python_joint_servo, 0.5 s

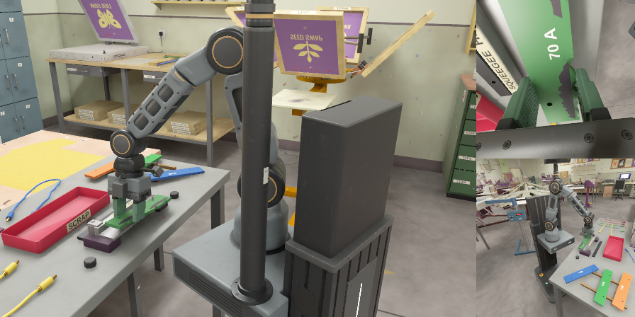R joints -36 8 130 14 41 -85, 315 222 68, -6 14 -99, -93 -36 1, 46. Torso joints 461. Base. Camera -509 686 586, 64 -67 -37, -72 -69 1
arm.servo_j([-0.630, 0.137, 2.274, 0.237, 0.708, -1.489])
arm.gripper.move(0.046)
torso.move(0.461)
base.move(0.000, 0.000, 0.000)

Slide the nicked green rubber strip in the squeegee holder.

arm.servo_j([-0.601, 0.138, 2.265, 0.302, 0.708, -1.517])
arm.gripper.move(0.038)
